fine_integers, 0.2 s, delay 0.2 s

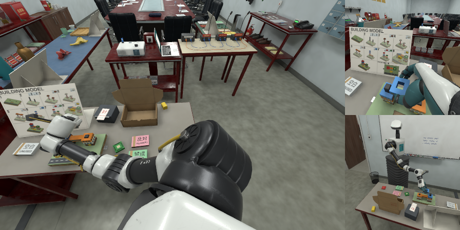R 699 -198 172, 50 28 -82, 49 -87 0, 44, tips 15 17 124, 24 76 125, 6 77 125, -10 43 56, -22 42 51. Base. Head -65 48. Camera 27 -72 730, 28 -60 -74, -90 -43 0
69888,-19794,17231,-27697,-7201,-8771,4427,1504,1736,12428,2372,7643,12536,630,7681,12501,-994,4308,5568,-2187,4195,5082,0,0,0,-11259,8374

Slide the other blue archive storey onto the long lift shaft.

70989,-19109,17204,-27698,-7204,-8768,2939,1707,4346,11821,2187,6230,12317,590,6572,12199,-1003,4325,5529,-2151,4196,5091,12,3,-4,-11252,8374
